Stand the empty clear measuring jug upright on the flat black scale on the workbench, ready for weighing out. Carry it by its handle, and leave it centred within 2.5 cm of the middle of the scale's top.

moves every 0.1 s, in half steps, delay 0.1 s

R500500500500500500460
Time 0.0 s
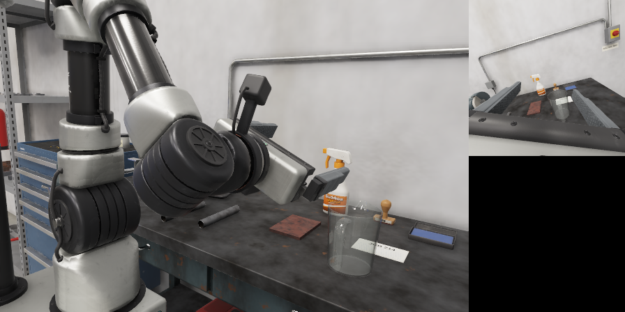C511 R533524381558507581573540445128e450462376

R504506505497500500460
R512516514490498503460
R522528524482496504469
R529540531474494508500
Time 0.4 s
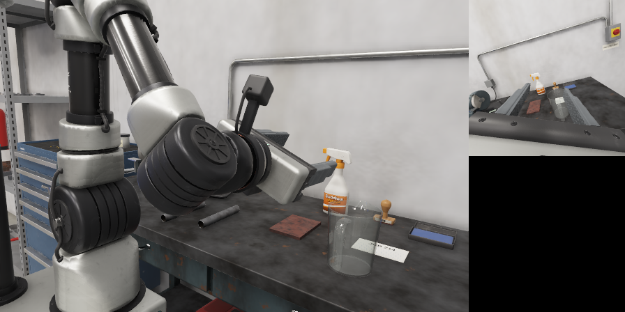C511 R535527384556513582573538443070e449462376

R533548537464494511500
R533552539458494513500
R533552537453492513500
R531554533452492514500
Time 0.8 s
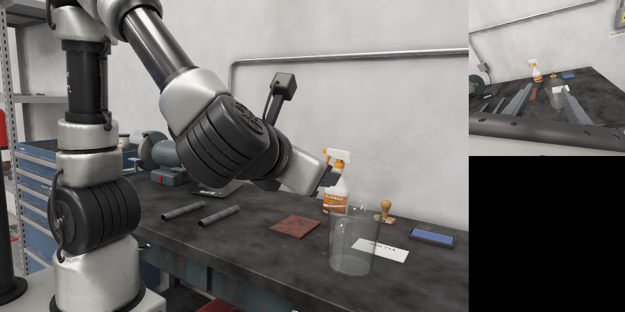C511 R540534389552532579573531439070e447462379

R530552530450492513500
R529552529450492513500
R527550527450492513500
R527552527452492514500
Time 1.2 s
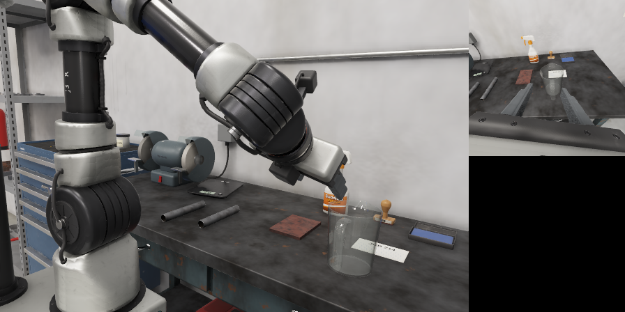C511 R544543394544557570575520436070e444462382

R527552527452492514500
R527554527452492514500
R528556526453492513500
R528556526457492511500
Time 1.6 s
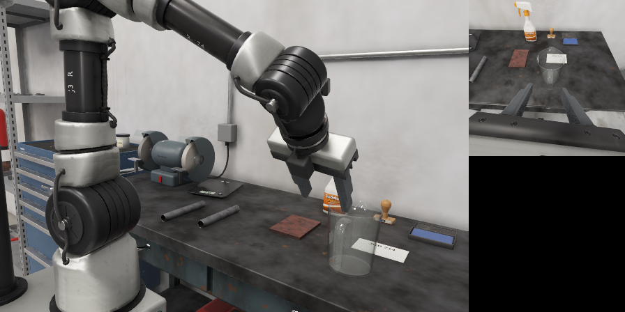C511 R549552399536577553577509436070e446462383

R526554525464494508500
R524552525471496506500
R520546523480498503500
R516538519490498503500
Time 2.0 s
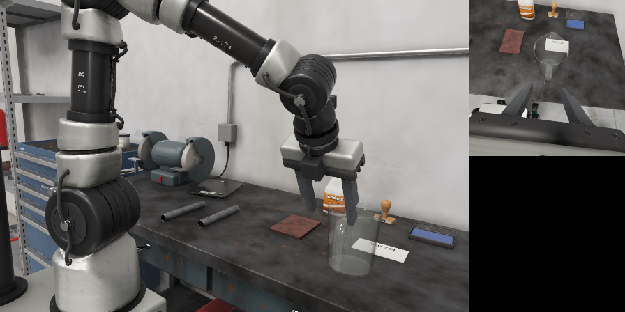C511 R553561403531587540578501438070e451462382

R510526513
R505514506
hold
hold
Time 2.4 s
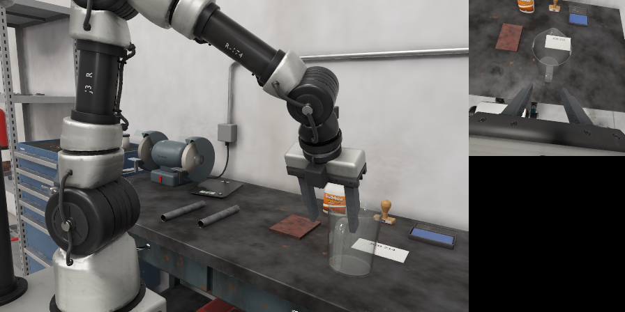C511 R554564404530587539579500438070e454462381

R502504501
R505514506
R510526513
R516546522
R524562528
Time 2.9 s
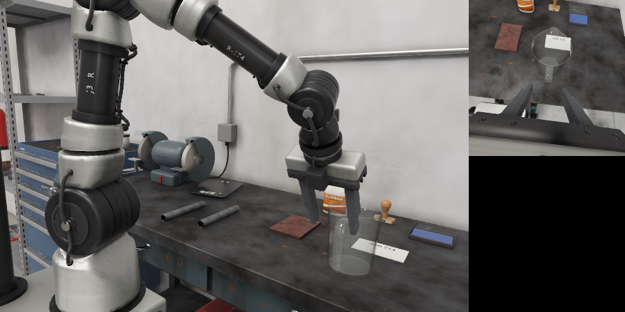C511 R555567406530587539579500438070e458463381

R528574533500498500500
R528576536
R526568532
R521558528
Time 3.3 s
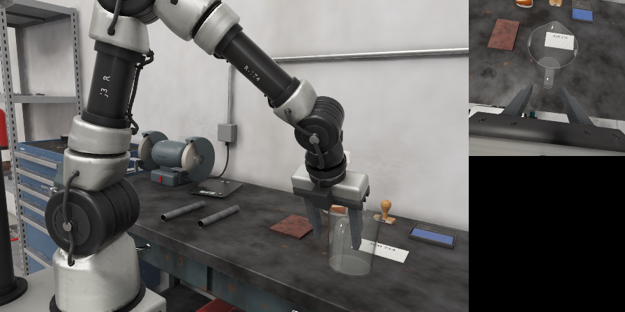C511 R560578411529587539579501439070e469465379

R517544520e541512488
R512532514
R507518508
hold
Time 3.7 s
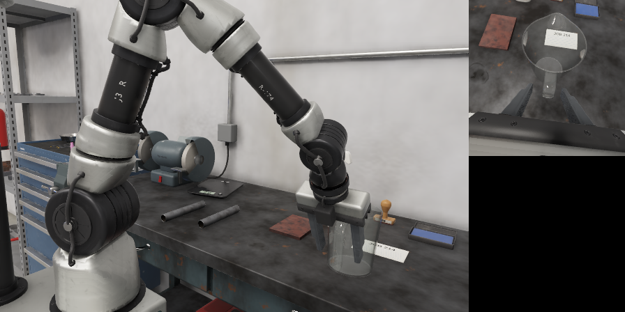C511 R562586414529587539579501439070e475467377

hold
hold
R500500500500500500460
R500500500500500500460
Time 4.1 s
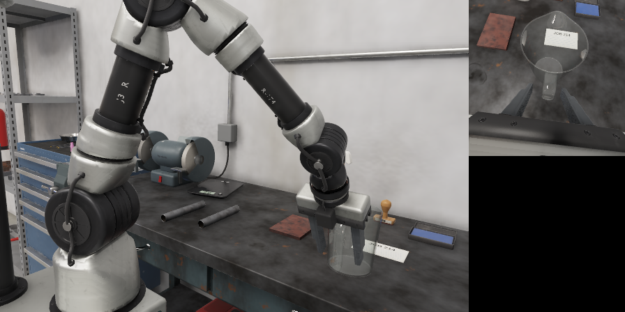C511 R562586415529587539579500439065e475467377

R500500500500500500460
R500500500500500500460
R500500500500500500476
hold
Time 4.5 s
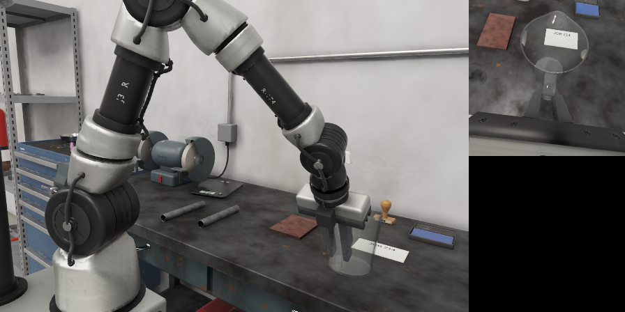C511 R562586415529587539579500439022e475467377

R500498500
R500482500
R499462502
R495436514500498500500
R483418532501496498500
R469416565501492498500
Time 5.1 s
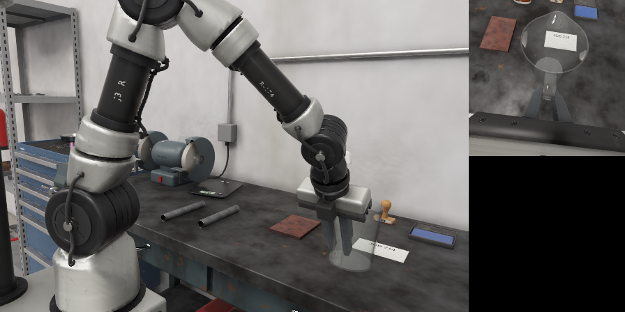C511 R562580416529588539579501439022e469465379

R455424594501488498500
R444446615500482500500
R437464628500478500500
R434480633500476500500
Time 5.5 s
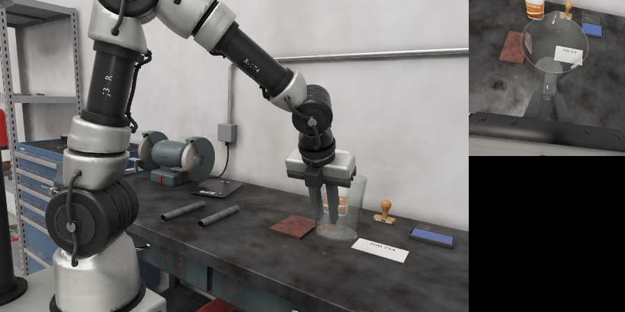C511 R555568430527588540584500445022e461463383

R431490636503474500500
R431496636503472500500
R431498636503470500500
R431498636503470500500
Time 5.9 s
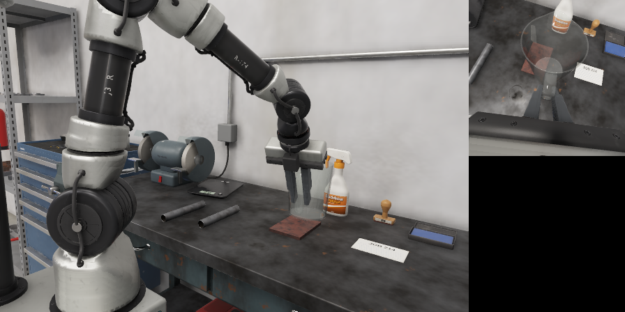C511 R544567453520588544591500458022e460463386

R431498636503470500500
R431498636502468501500
R430498637502468501500e548514526
R431498636500468500500
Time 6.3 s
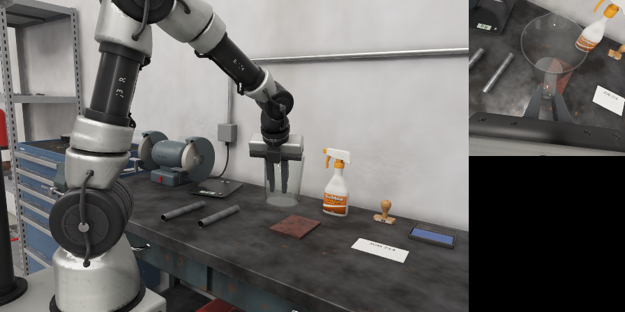C511 R533567475512588547597500475022e466465391

R430498635503470500500
R430498635503470500500
R430498635503472500500
R431498636503474500500
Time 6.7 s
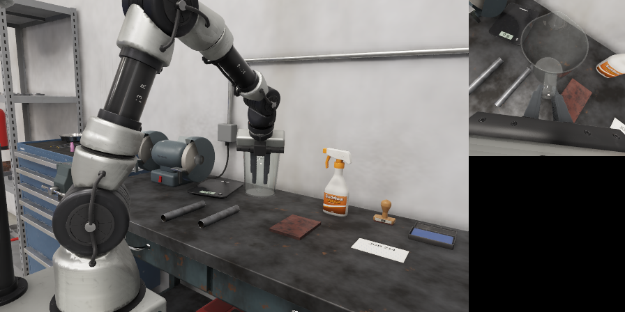C511 R520567500503588548600500494022e474468398

R433498634503476500500
R433500634503478500500
R433500634503480500500e534542582
R433504634503484500500
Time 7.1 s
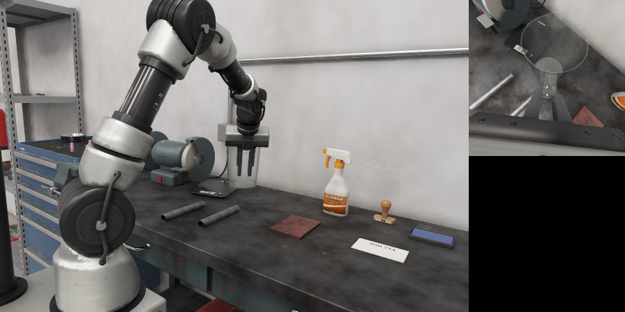C511 R510567519497588548600500506022e480474411

R435510631
R439518622503494500500
R447526608
R461538583
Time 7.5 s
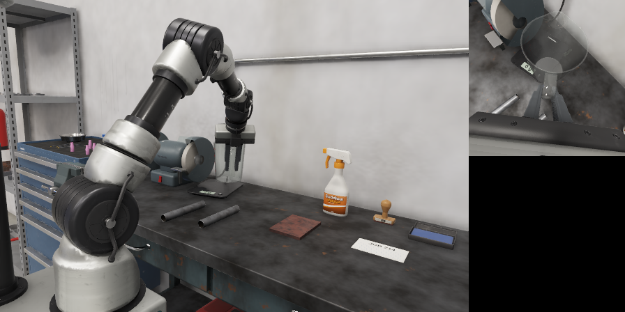C511 R500569540494588547599500512022e482483427

R471546559
R483544532
R494536515
R499522504
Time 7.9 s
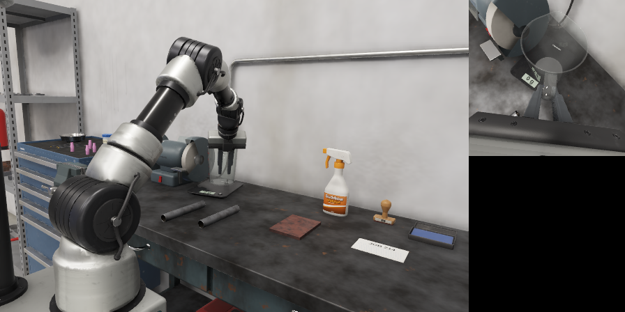C511 R495576550494588548599500512022e481488434

hold
hold
hold
R500500500
R498500503
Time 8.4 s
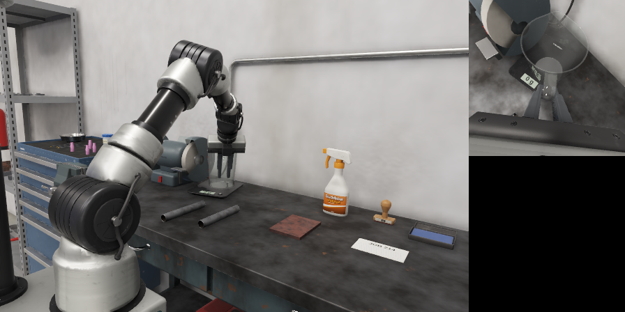C511 R495578550494588548599500512022e482488434

R497500508
R496502512
R495502514
R493502512
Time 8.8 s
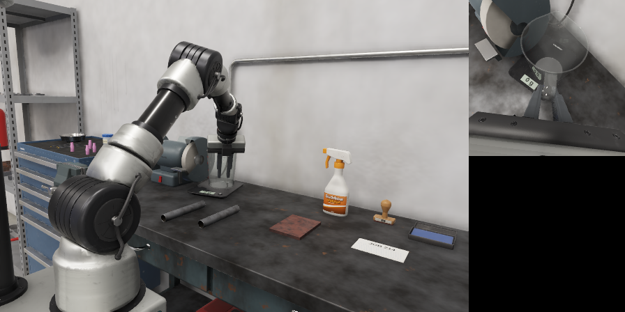C511 R495579551494588548599500512022e481489435

R493502512
R495502514
R495502514
R495502514
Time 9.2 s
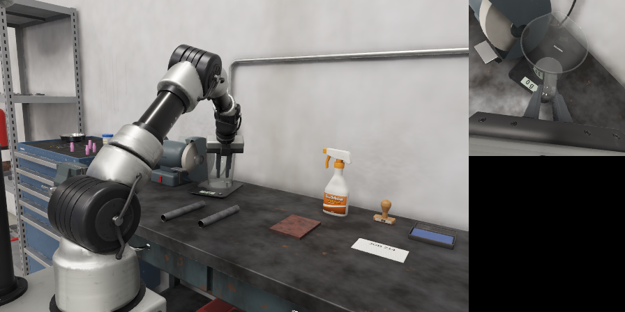C511 R493579554494588548599500512022e481490437

R495500514
R495502514
R495502514
R496504512
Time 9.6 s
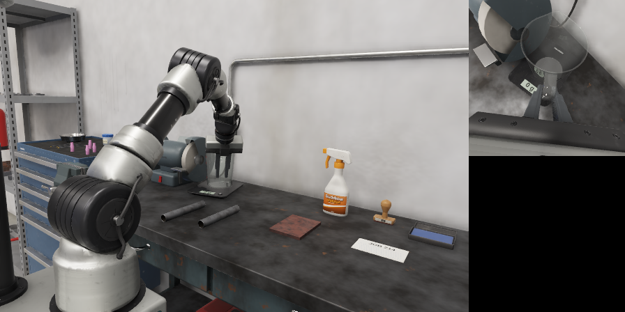C511 R493580556494588548599500512022e480492439

R496504512
R497506510
R497508508
R498510503
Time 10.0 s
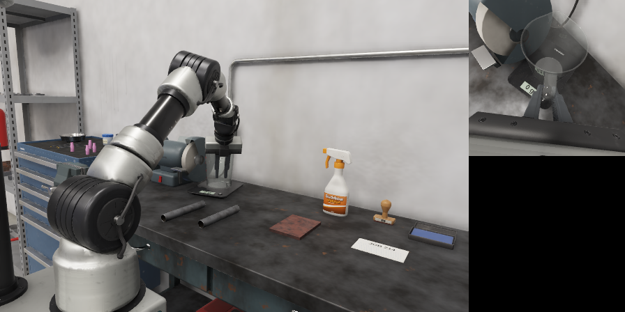C511 R492581557494588548599500512022e480493441

R499510502
R500510500e508504499
R500508500
R501510498
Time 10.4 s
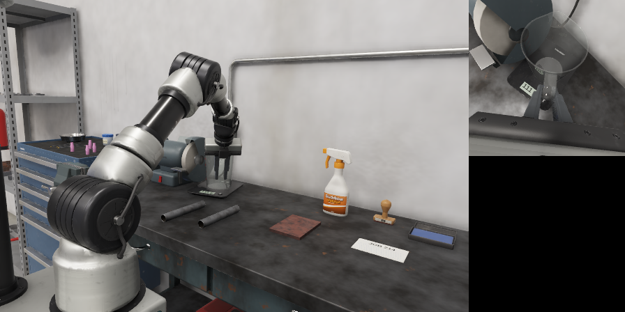C511 R492582558494587549599500512022e481494441

R500500500500500500500
hold
hold
hold
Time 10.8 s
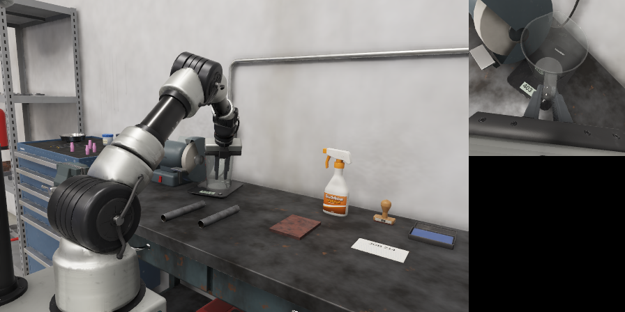C511 R492582558494587549599500512022e481494440

hold
hold
R500500500500500500538
hold
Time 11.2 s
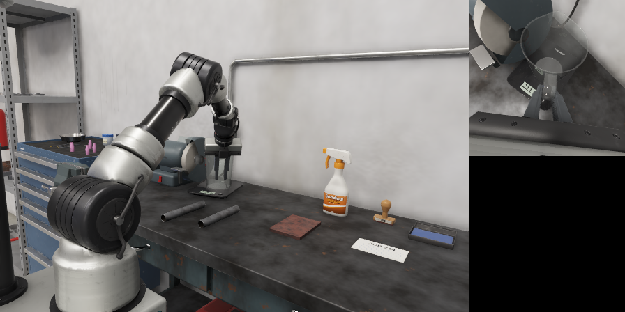C511 R492582558494587549599500512027e481494440

hold
hold
R500498497
R503486490
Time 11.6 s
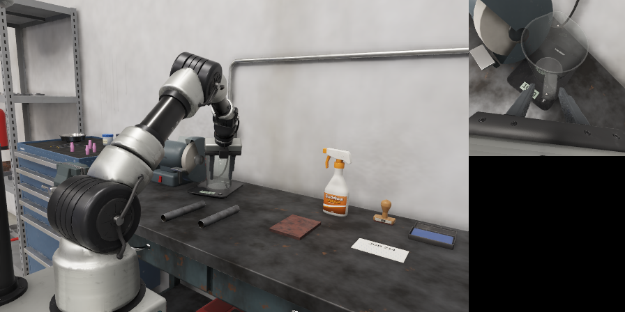C511 R492582558494587548599500512060e481494440

R503468480
R505444466
R505426454
R505416446
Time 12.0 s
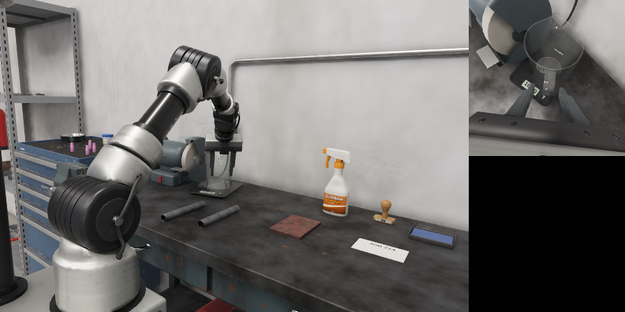C511 R493575553494587549599500512060e480488435

R506414445
R506422452
R505436459
R503452470
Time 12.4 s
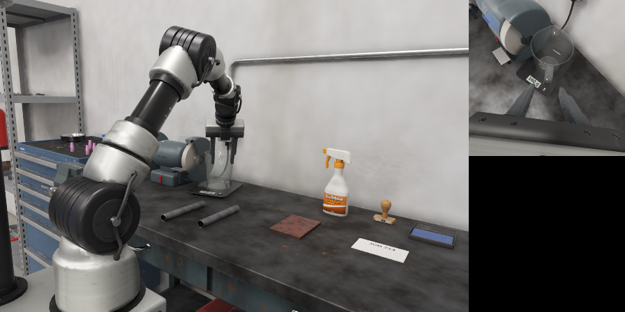C511 R494560544494587549599500512060e478481426

R502466477
hold
hold
R501498498
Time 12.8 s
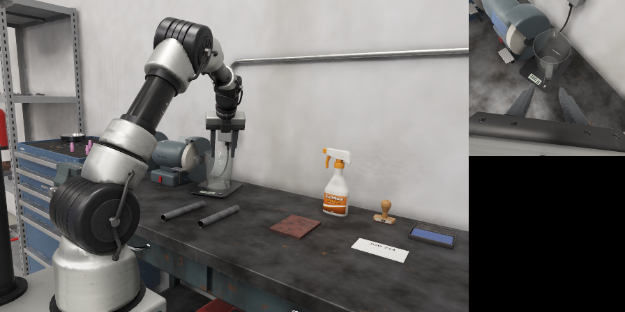C511 R494557542494587549599500512060e477479424

hold
hold
hold
hold
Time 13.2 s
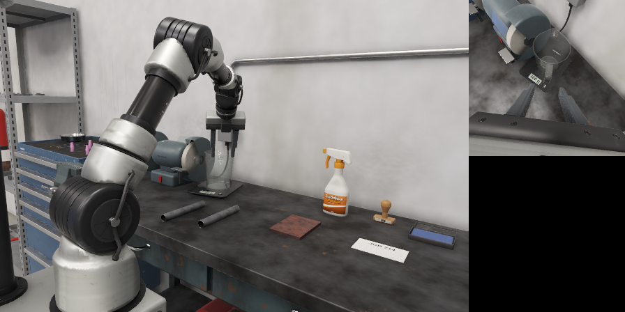C511 R494557542494587549599500512060e477479424

hold
hold
hold
hold
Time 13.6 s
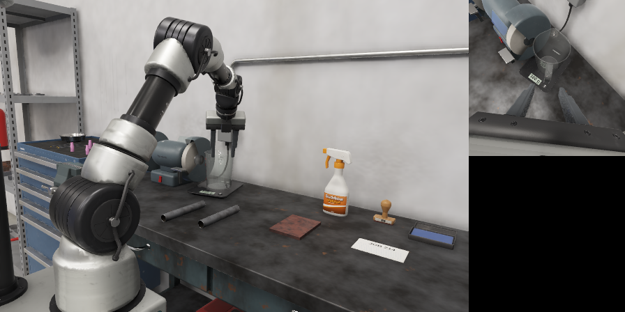C511 R494557542494587549599500512060e477479424

done
